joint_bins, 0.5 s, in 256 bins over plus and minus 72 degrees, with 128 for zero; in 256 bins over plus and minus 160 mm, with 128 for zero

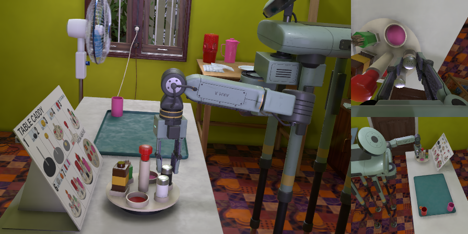R joints -100 103 80 98 75 97 75, 557 379 909, 0 0 -100, -97 -24 0, 33. Torso joints 592. Base. Camera 606 1415 1401, -6 -95 -31, -100 4 7

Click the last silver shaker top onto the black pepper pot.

128 129 127 128 127 129 128 0 128 128 128 128
